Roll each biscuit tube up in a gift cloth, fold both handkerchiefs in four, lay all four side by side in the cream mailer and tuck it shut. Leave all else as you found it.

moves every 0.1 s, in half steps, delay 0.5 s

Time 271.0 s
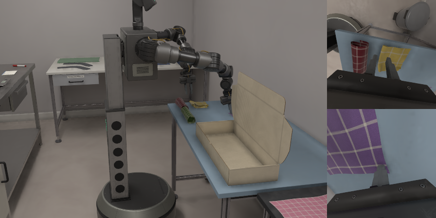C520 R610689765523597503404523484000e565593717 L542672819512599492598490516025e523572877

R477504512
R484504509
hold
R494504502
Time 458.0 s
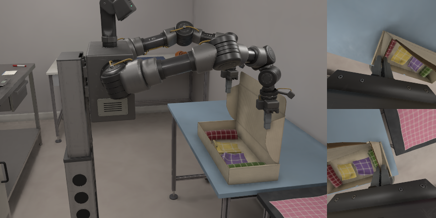C520 R603629561506600501505500400002e548545528 L585628682498600500529500404002e523548683

hold
hold
L498500501500500500500
hold
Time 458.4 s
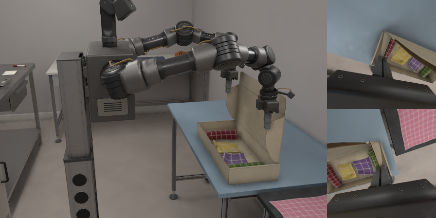C520 R603629561506600501505500400002e548545528 L584628682498600500529500404002e523548683

hold
L500500500
hold
hold
R500500500500500500511
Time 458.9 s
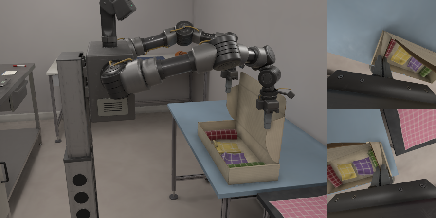C520 R603629561506600501505500400002e548545528 L584628682498600500529500404002e523548683

hold
hold
hold
hold
